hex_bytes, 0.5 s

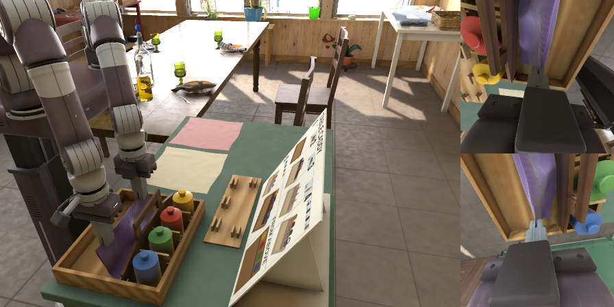R -299 581 589, 1 100 1, 97 -1 -25, 2. L -256 582 755, 0 100 -1, -97 0 24, 2. Base. Camera 1538, -1 52 85, 100 2 0

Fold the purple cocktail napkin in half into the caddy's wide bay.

7FD6B491D800800800FFF80095291C800800800F20800800800
